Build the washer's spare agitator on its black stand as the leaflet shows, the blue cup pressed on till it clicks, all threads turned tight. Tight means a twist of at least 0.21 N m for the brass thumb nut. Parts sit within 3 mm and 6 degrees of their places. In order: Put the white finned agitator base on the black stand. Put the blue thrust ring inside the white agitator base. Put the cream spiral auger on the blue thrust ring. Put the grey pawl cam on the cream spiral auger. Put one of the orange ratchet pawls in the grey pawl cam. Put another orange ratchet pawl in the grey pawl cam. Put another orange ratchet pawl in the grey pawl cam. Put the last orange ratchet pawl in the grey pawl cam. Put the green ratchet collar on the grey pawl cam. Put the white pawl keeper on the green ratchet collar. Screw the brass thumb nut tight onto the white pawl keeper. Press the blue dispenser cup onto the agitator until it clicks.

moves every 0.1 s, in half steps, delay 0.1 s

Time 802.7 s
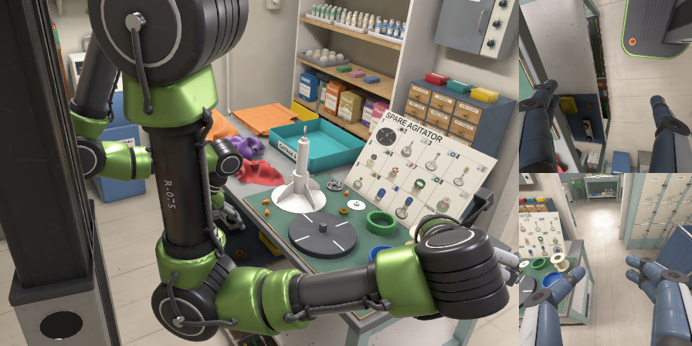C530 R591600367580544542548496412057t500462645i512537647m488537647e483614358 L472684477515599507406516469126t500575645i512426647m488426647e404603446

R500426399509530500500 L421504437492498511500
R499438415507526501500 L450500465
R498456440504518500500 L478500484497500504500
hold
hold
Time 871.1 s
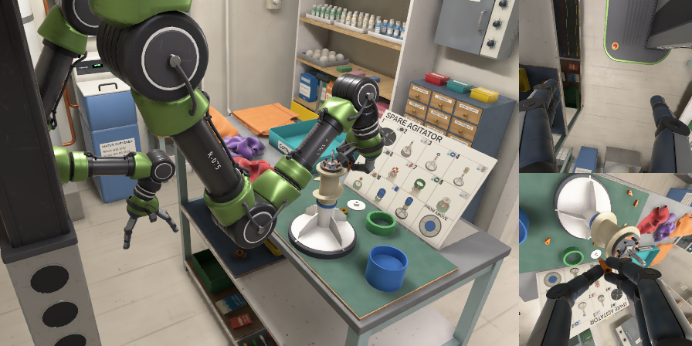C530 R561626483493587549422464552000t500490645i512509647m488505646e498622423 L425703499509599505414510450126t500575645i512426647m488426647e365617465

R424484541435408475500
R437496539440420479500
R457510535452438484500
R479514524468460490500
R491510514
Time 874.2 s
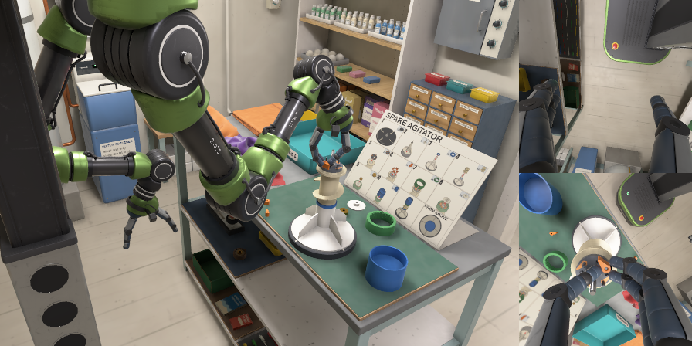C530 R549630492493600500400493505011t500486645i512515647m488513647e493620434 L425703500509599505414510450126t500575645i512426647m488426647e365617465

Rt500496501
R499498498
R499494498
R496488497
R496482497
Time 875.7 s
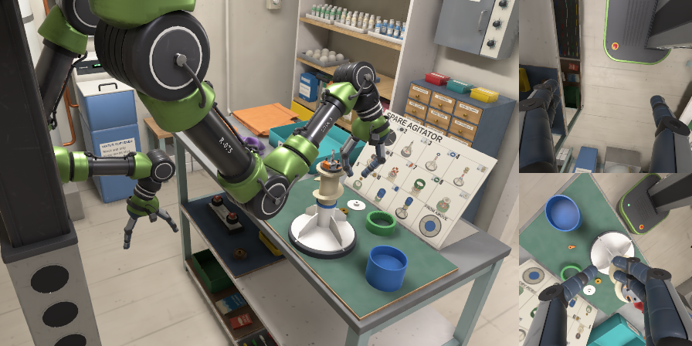C530 R569632479486599495401486505022t500480646i512519647m488518647e503616431 L425703499509599505414510450126t500575645i512426647m488426647e365617465

R565628496
R565630500502500499500
R564632501504500495500
R564632501507500492500
R561632500508500489500
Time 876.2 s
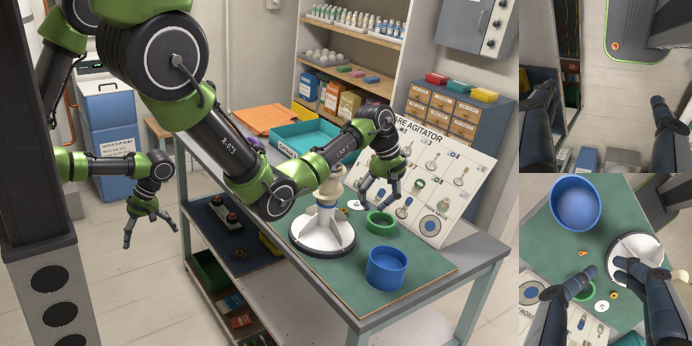C530 R584661478485599495401485505021t500480646i512519647m488518647e508615429 L425703500509599505414510450126t500575645i512426647m488426647e365617465

R559628501509500486500
R552612500509500486500
R541592501508500489500
R525558501
R512530501504500494500
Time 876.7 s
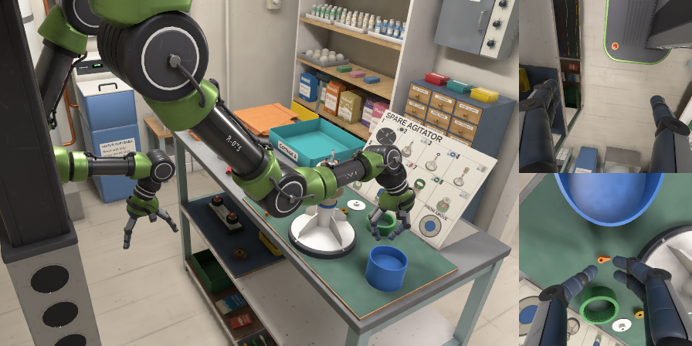C530 R595682479491600500400491505021t500480646i512519647m488518647e513612429 L425703499509599505414510450126t500575645i512426647m488426647e365617465

hold
hold
hold
hold
R500518500
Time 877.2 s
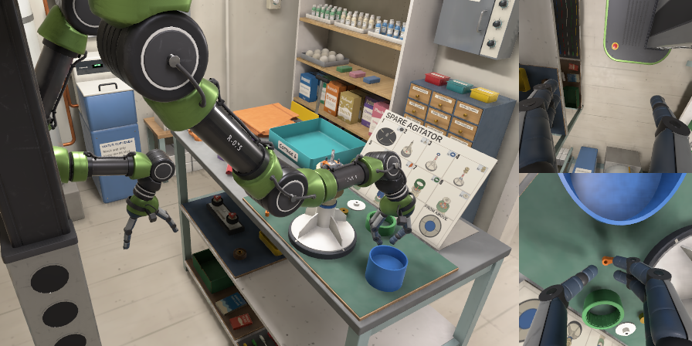C530 R595684479493600500400493505021t500480646i512519647m488518647e512612429 L425703499509599505414510450126t500575645i512426647m488426647e365617465

R500536500500498500500
R500544500
R500540500
R499524498
R499512498
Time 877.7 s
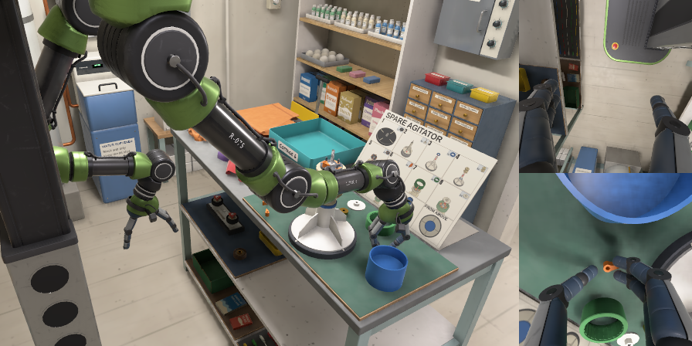C530 R595690479493600500400493504021t500480646i512519647m488518647e514611430 L425703499509599505414510450126t500575645i512426647m488426647e365617465

hold
Rt500505500i500495500m500495500
Rt500506500
Ri500494500m500495500
Rt500506500i500494500m500494500
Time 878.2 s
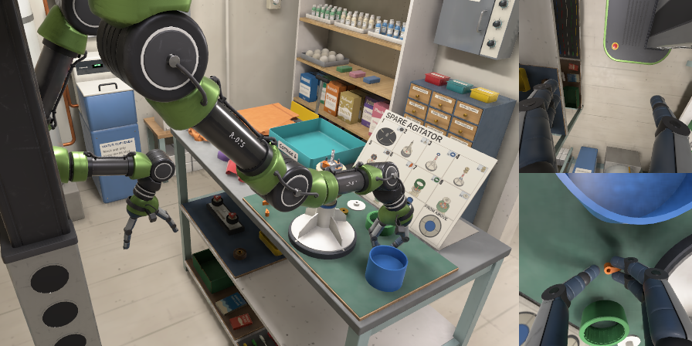C530 R596691479493600500400493504014t500484646i512515647m488515647e514610431 L425703499509599505414510450126t500575645i512426647m488426647e365617465

Rt500506500i500494500m500494500
Rt500506500i500494500m500494500
Rt500506500i500494500m500494500
Rt500502499i500497499m500496499
Rt500505497i500497498m500497498
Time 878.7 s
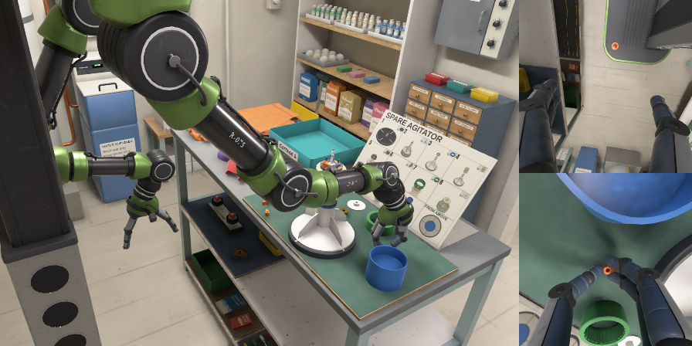C530 R596691479493600500400493504002t500489647i512509648m488509648e514610431 L425703499509599505414510450126t500575645i512426647m488426647e365617465

Rt500506497i500497498m500497498
Rt500507497i500496498m500496498
hold
hold
R496470502503498496500
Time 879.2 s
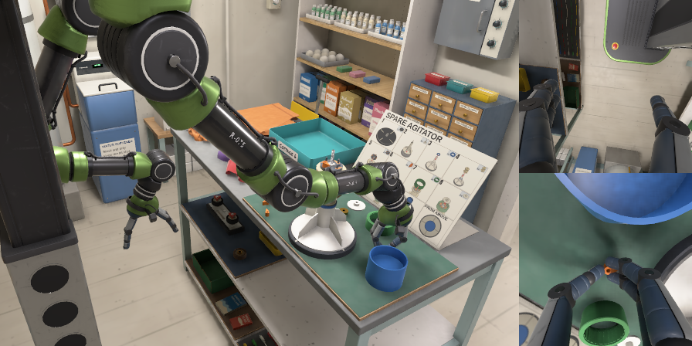C530 R595691479493600500400493504001t500491645i512508647m488509647e514610431 L425703499509599505414510450126t500575645i512426647m488426647e365617465

R494440510505496493500
R489406522509494486500
R482386532512490480500
R479376538515486477500
R477372543515484477500
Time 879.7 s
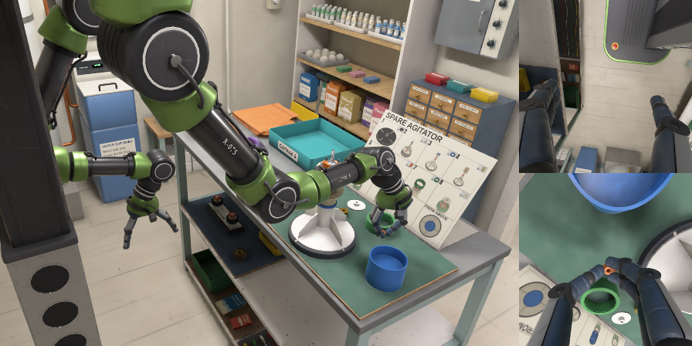C530 R594677483501600505400501500001t500491645i512508647m488509647e508615428 L425703499509599505414510450126t500575645i512426647m488426647e365617465

R476370546514484479500
R477370548511484483500
R474370549509484486500
R469374550505482488500
R451384550504478494500
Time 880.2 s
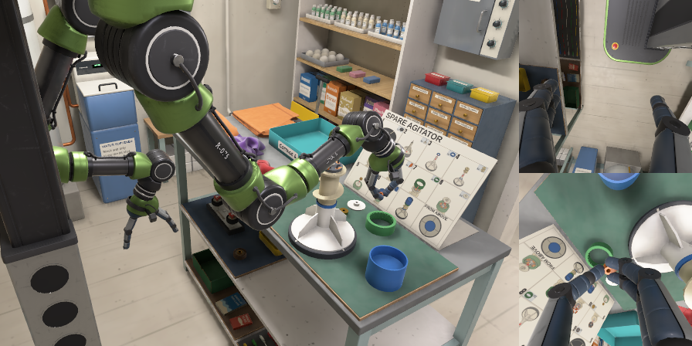C530 R589649493514598515402516488001t500491645i512508647m488509647e502619428 L425703499509599505414510450126t500575645i512426647m488426647e365617465

R432396551499474498500
R416406550493470504500
R404414549488468508500
R397420549482466514500
R392428540478466518500
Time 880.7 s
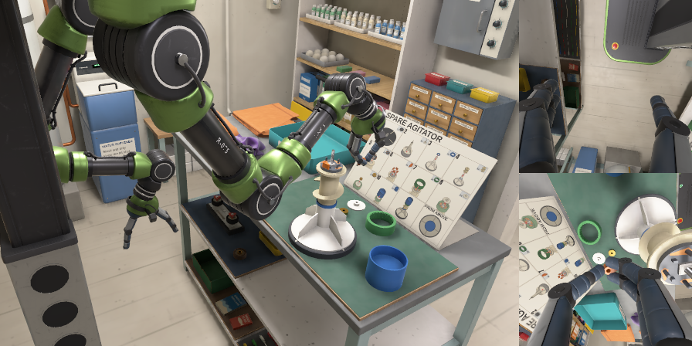C530 R575631503510599514406514470001t500491645i512508647m488509647e500617432 L425703499509599505414510450126t500575645i512426647m488426647e365617465

R387448517477470521500
R387472491475474522500
R406500470481480519500
R432518461487486514500
R463520467
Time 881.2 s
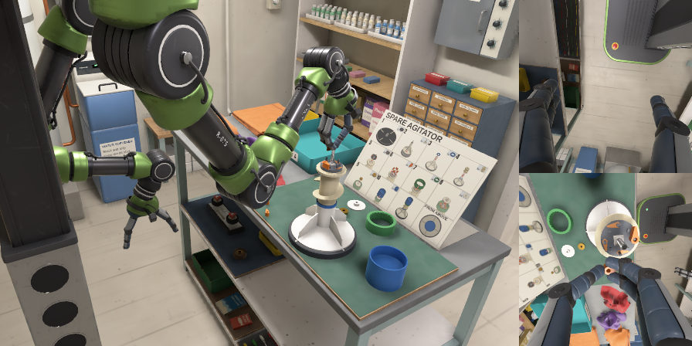C530 R554624504497600499412497452001t500491645i512508647m488509647e498615438 L425703500509599505414510450126t500575645i512426647m488426647e365617465

R483514480496496505500
hold
hold
hold
hold
